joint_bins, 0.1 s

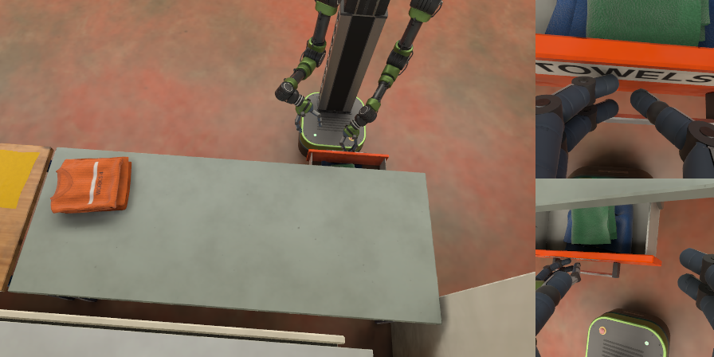R joints 26 1 107 69 -107 69, 517 -239 943, 46 37 -81, 19 -93 -32, 90, tips 0 -54 146, 12 53 147, -12 53 147. L joints -26 -3 79 42 -35 76, 518 2 729, 59 0 -81, 0 -100 0, 9, tips 0 14 146, 12 -14 147, -12 -12 146. Torso joints 663. Base. Camera 1562 -396 2599, -40 -2 -91, -8 100 2

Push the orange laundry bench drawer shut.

128 128 128 128 128 128 182 128 128 128 128 128 128 128 128 128 130 132 124 130 127 126 20 128 128 128 128 128 128 128 128 128 128 128 128 128
